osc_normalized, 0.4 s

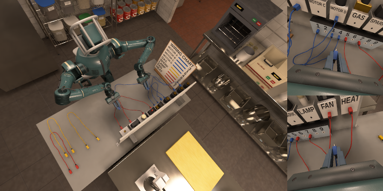R 471 -98 158, 74 -1 -68, -1 -100 0, 13. L 491 217 166, 73 -1 -68, -2 -100 0, 13. Base. Camera 743 -351 1267, -18 40 -90, 67 72 19

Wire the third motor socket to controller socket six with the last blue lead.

[0.022, 0.581, -0.098, -0.007, 0.003, -0.039, 1.00, 0.221, 0.539, 0.017, 0.010, 0.006, -0.073, 1.00, 0.000, 0.000, 0.000]
